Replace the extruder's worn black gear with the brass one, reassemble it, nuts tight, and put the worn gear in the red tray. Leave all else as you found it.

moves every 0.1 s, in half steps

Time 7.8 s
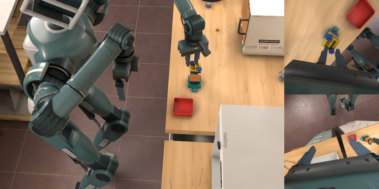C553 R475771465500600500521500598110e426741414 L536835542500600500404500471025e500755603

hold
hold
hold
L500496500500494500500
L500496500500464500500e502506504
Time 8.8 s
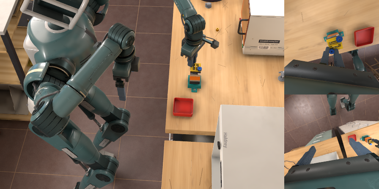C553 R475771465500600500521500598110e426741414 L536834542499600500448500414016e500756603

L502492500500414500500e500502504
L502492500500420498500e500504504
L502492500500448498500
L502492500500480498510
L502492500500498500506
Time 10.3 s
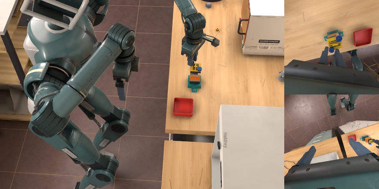C553 R475771465500600500521500598110e426741414 L536832542500600500436500423022e501759605

L500500500500606500500
L500500500500606500500
L500500500500606500500
L500500500500606500500e502510504
L500500500500606500500
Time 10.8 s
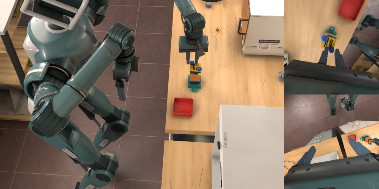C553 R475771465500600500521500598110e426741414 L536832542500600500401500511022e502763607

L500500500500606500500
L500500500500606500500
L502500500500606500500e502510504
L500502500500604500500
L500500500500606500500
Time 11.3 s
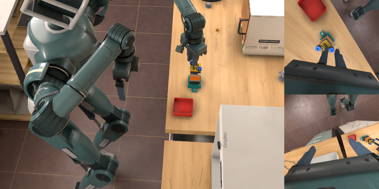C553 R475771465500600500521500598110e426741414 L536832542500600500454500589022e502767609

L500500500500598500500
L500500500500562500500
hold
L500500500500504500500
hold
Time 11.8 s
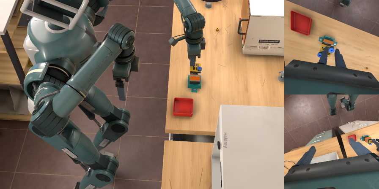C553 R475771465500600500521500598110e426741414 L536832542500600500500500600022e503769609

hold
L500500500500492500490
L500500500500480500500
L500500500500448500500e498488496
L500500500500414500500
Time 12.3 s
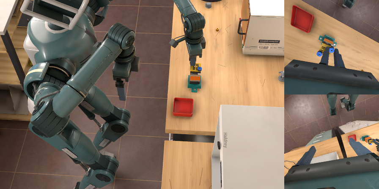C553 R475771465500600500521500598110e426741414 L536832542500600500481500598016e503768609

L500500500500398500500
L500500500500394500495
L500500500500392502500e496482494
L500500500500392502500
L500500500500394500500
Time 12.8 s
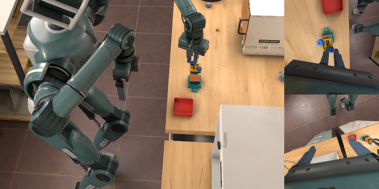C553 R475771465500600500521500598110e426741414 L536832542500600500412500548016e502764608

L500500500500394500500
L500500500500394500500
L500500500500394500500e496480492
L500500500502394500500
L502500500502394500500
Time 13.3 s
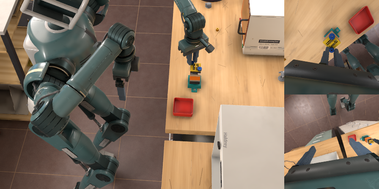C553 R475771465500600500521500598110e426741414 L536832542500600500416500445016e501760606

L502500500500392500500
L502500500500394500500e492478492
L502500500500394500500
L502500500502392498500
L502500500502394498500
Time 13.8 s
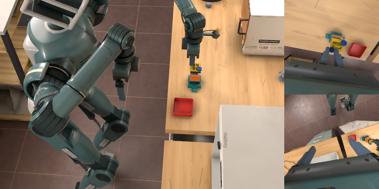C553 R475771465500600500521500598110e426741414 L536832542500600500500500400016e499755604

L502500500500394500500e498496500
L502500500500394500500
L502500500500392500500e502506504
L502500502500392500500
L502500502500394500500
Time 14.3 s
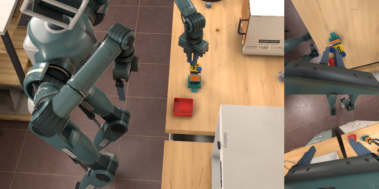C553 R475771465500600500521500598110e426741414 L536832542500600500578500437016e499755604

L502500502502394500500
L502500502502400500500
L502500502502438500500
L502500502500478500510
L502500502500502500506
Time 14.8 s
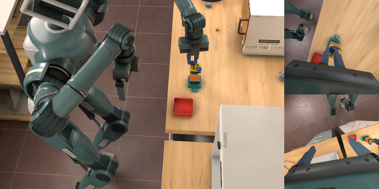C553 R475771465500600500521500598110e426741414 L536832542500600500600500509016e498751601

L500500502500518500500
L498500500500556500500
L498500498500592500500
L500502500500610500500
L500502500500614498500
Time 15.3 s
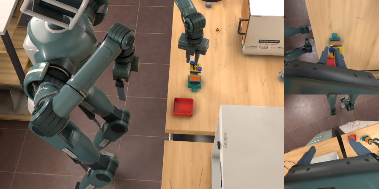C553 R475771465500600500521500598110e426741414 L536832542500600500588500452022e499755604

L500500500500612498500
L500500500500612500500e504514506
L500500500500614500500
L500500498500614500500
L500500500500612500500
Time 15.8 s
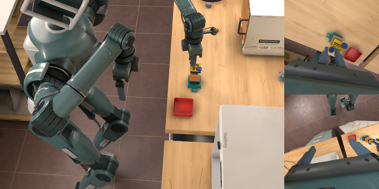C553 R475771465500600500521500598110e426741414 L536832542500600500502500400022e501760606

L500500500500612500500
L500500500500612500500
L500500500500612500500e504512504
L500500500500612500500
L500500500500614500500
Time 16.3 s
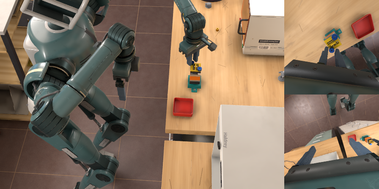C553 R475771465500600500521500598110e426741414 L536832542500600500415500448022e502764608

L500502500500614500500
L500500500500612500500e502510502
L500500498500612500500
L500500500500614500500
L500500500500614500500
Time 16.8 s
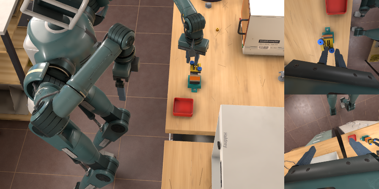C553 R475771465500600500521500598110e426741414 L536832542500600500412500548022e503768609

L500500500500612500500e502510502
L500500500500612500500
L500500500500612500500
L500500500500614500500e500506504
L500500500500614500500
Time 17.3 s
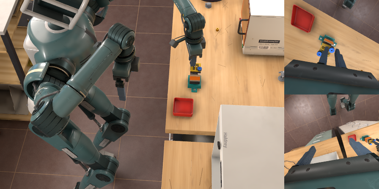C553 R475771465500600500521500598110e426741414 L536832542500600500498500600022e503771610

L500500500500612500500
L500500500500604500500
L500500500500566500500
L500500500500526500500
hold
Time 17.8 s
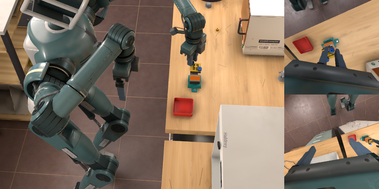C553 R475771465500600500521500598110e426741414 L536832542500600500563500577022e503773610

hold
L500500500500492500490
L500500500500480500500
L500500500500444500500e500492496
L500500500500408500500
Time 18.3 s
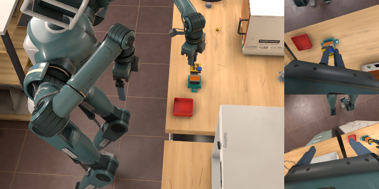C553 R475771465500600500521500598110e426741414 L536832542500600500555500584016e503773610

L500500500500392500495
L500500500500388500500e498486496
L500500500500388500500
L500500500500386500500
L500500500500386502500
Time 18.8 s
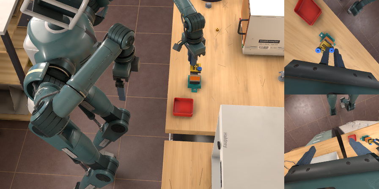C553 R475771465500600500521500598110e426741414 L536832542500600500450500586016e503770609

L500500500500386500500e498486496
L500500498500388500500
L500500498500388500500
L500500498500388500500e496484496
L500500498500388500500
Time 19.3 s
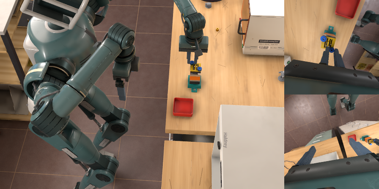C553 R475771465500600500521500598110e426741414 L536832542500600500400500500016e502766608

L500500498500388500500
L500500500500386500500
L500500500500386500500e496482496
L502500500500388500500
L502500500500388500500
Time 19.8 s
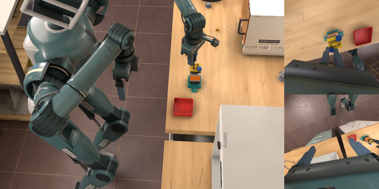C553 R475771465500600500521500598110e426741414 L536832542499600500450500413016e502762607

L502500500500388500500
L502500500500388500500e494480492
L502500500500386498500
L502500500502386498500
L502500500502388500500
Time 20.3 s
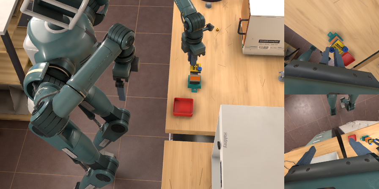C553 R475771465500600500521500598110e426741414 L536832542500600500550500414016e500758605

L502500500500388500500
L502500502500388500500e493476488
L502500502500386500500
L502500502500394500500
L502500502500434500500
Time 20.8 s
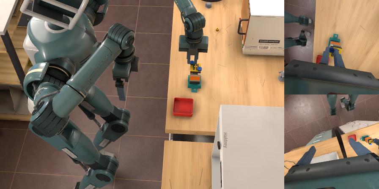C553 R475771465500600500521500598110e426741414 L536832542500600499599500489016e498752602

L502500502502476500510
L502500502502502500506
L502500502500520500500
L500500502500556500500
L500500502500592500500
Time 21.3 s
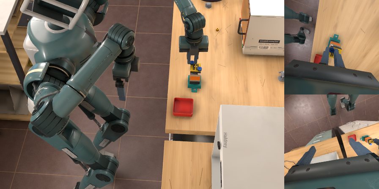C553 R475771465500600500521500598110e426741414 L536832542500600500599500490016e499753603

L500500502500612500500
L500500500500614500500
L500502498500612500500e504514506
L500500498500612500500
L500500500500614500500
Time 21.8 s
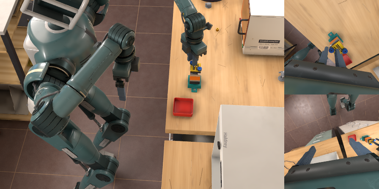C553 R475771465500600500521500598110e426741414 L536832542500600500552500414022e500758605

L500500500498614500500
L500502500498612500500
L500500500500614498500
L500500500500614498500e504512504
L500500500500612500500
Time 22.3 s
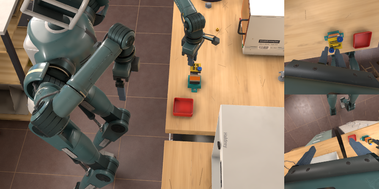C553 R475771465500600500521500598110e426741414 L536832542500600500442500419022e502763608

L500500500500612500500
L500500500500614500500
L500500500500612500500
L500500500500612500500e502508500
L500500500500612500500
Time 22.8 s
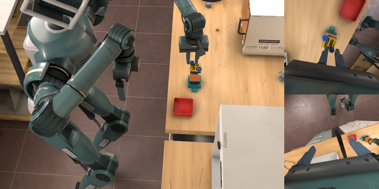C553 R475771465500600500521500598110e426741414 L536832542500600500400500509022e502767609

L500500500500614500500
L500500500500614500500
L500500500500612500500
L500500500500612500500e502508500
L500500500500612500500
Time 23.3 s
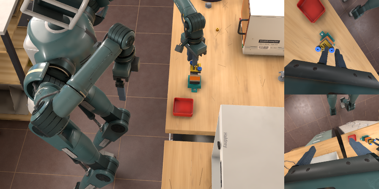C553 R475771465500600500521500598110e426741414 L536832542500600500458500591022e503770609

L500500500500614500500
L500502500500614500500
L500500498500612500500e500504502
L500500500500604500500
L500500500500566500500
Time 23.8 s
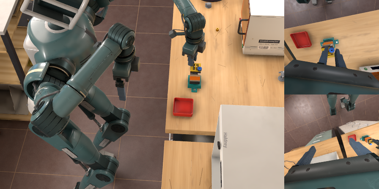C553 R475771465500600500521500598110e426741414 L536832542500600500555500583022e503773610

L500500500500526500500
hold
hold
hold
hold
L500500500500494500490
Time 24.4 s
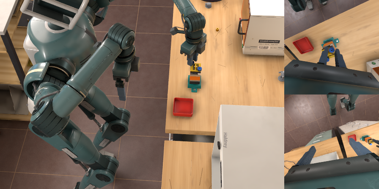C553 R475771465500600500521500598110e426741414 L536832542500600500565500576022e503773610

L500500500500480500500
L500500500500444500500
L500500500500408500500
L500500500500392500494e498488498
L500500500500388500500
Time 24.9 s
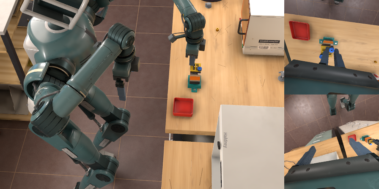C553 R475771465500600500521500598110e426741414 L536832542500600500511500599017e503772610

L500500500500386500500
L498500500500386500500e498486496
L500500498500388500500
L500500498500388500500
L500500500500388500500
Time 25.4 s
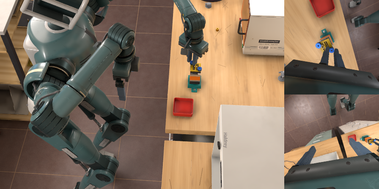C553 R475771465500600500521500598110e426741414 L536832542500600501419500559016e503769609

L502500500498386500500e496486500
L500500500500386500500
L500500500500386500500
L500500500500388500500
L500500500500388500500e496482496
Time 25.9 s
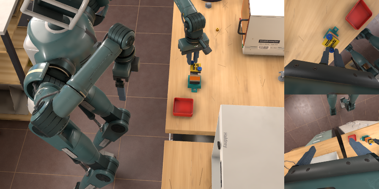C553 R475771465500600500521500598110e426741414 L536832542500600500405500469016e502766608

L500500500500388500500
L500500500500386500500
L500500500500386500500
L500500500500388500500e496482492
L500500500500388500500
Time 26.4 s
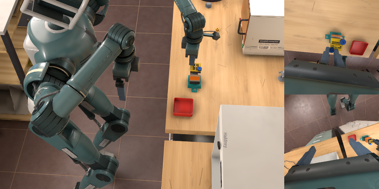C553 R475771465500600500521500598110e426741414 L536832542500600500479500402016e501761607

L500500500500386502500
L500500500500386502500
L500500500502388500500e493476488
L500500500502388500500
L500500500500388500500
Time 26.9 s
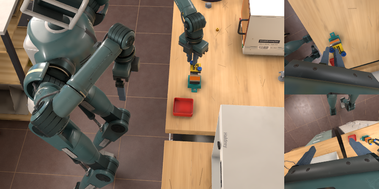C553 R475771465500600500521500598110e426741414 L536832542500600500574500433016e500756604

L500500500500388500500
L500500500500394500500
L500500500500434500500
L500500500500476500510
L502500500500502500506
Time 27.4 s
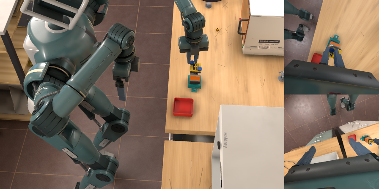C553 R475771465500600500521500598110e426741414 L536832542500600500600500508020e498752602

L502500500500518500500
L500502500500556500500e502506504
L498502500500592500500
L498502500500610500500
L500500500500612500500
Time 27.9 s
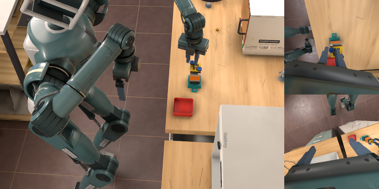C553 R475771465500600500521500598110e426741414 L536832542500600500587500451022e499755604

L500500500500612500500
L502500500500612500500
L502500500500614500500
L500500500500614500500e504514506
L500500500500612500500
